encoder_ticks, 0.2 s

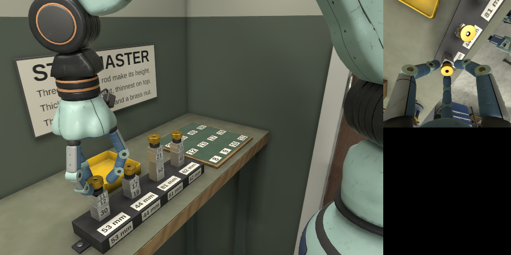R joints -34 19 105 -6 49 -139, 376 261 98, 0 0 -100, -100 5 0, 33, tips 0 -25 147, 21 12 147, -21 12 146. Torso joints 271. Base. Camera 12 482 354, 54 -75 -38, -82 -58 -1
1657,2262,3248,1979,2610,468,33,0,-25,147,21,12,147,-21,12,146,271,0,0,2048

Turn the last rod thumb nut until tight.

1656,2262,3248,1978,2610,203,25,0,-20,147,18,10,147,-18,10,147,271,0,0,2048
